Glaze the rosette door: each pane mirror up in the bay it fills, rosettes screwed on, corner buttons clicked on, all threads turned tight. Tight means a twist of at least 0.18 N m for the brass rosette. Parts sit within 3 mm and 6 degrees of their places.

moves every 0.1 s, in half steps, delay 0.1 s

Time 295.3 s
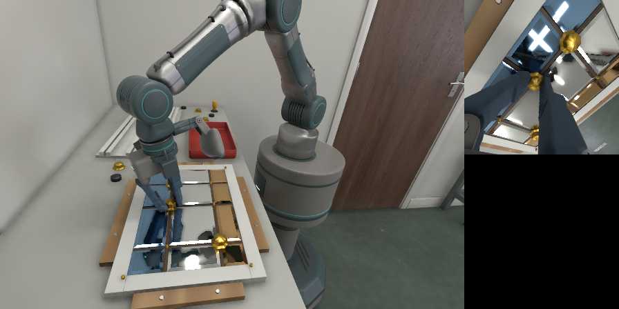C528 R476599363518598508590481540022e524491418

R504498497501558498500
R503498499498542499500
R503498499498538499500
R503498499499536497500
R503498499501542498500
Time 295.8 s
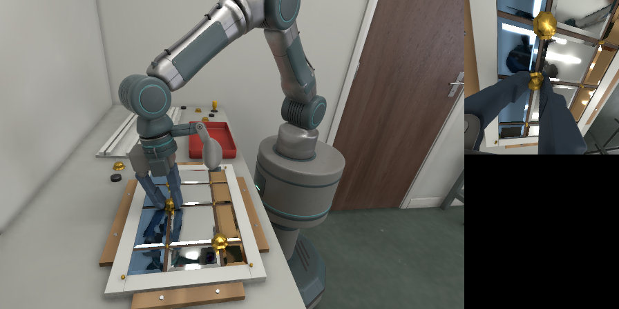C528 R476599362519598500598481501022e524489420

R502500496501566498500
R501500494498588499500
R500500496498578499500
R501500498499556497500
R501500498501542498500
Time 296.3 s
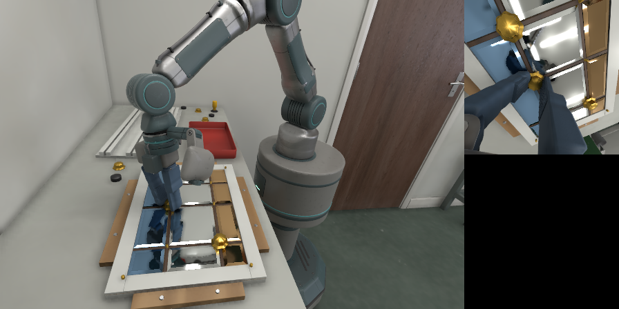C528 R476599360516598489583481448022e526487423

R500500500499538497500
R500500500498538499500
R500500500498540499500
R498500499498552499500
R498500499498566499500
